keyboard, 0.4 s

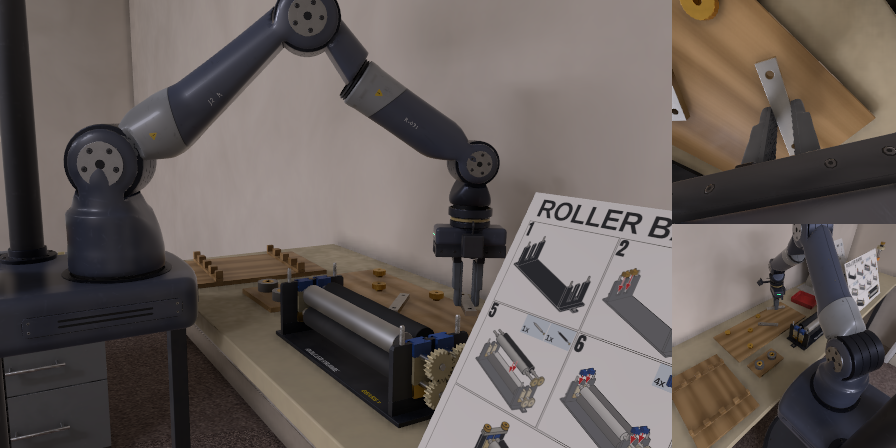R 217 290 966, 0 100 0, 100 0 -6, 17. Base. Camera 337, 0 17 99, 100 0 0

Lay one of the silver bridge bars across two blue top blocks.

> a32 r72 s4 e13 x9
